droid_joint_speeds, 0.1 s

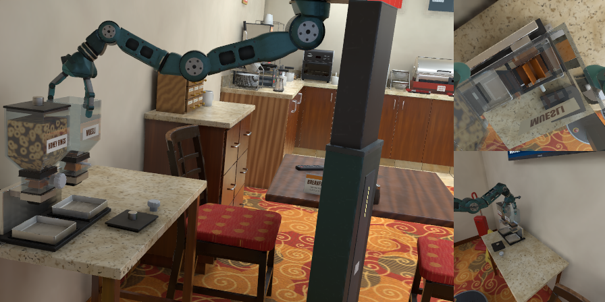R joints -32 63 51 9 -69 164, 639 363 344, 11 4 -99, -67 -73 -10, 123, tips 0 -71 153, 57 33 154, -62 36 154. Torso joints 723. Base. Camera -478 1449 585, 46 -86 -22, -87 -49 8

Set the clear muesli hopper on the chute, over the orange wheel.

[0.00, -0.01, 0.02, 0.00, -0.01, 0.00, 0.14, 0.000, -0.013, -0.002, 0.012, 0.004, 0.000, -0.016, 0.006, -0.002, 0.000, 0.000, 0.000, 0.00]
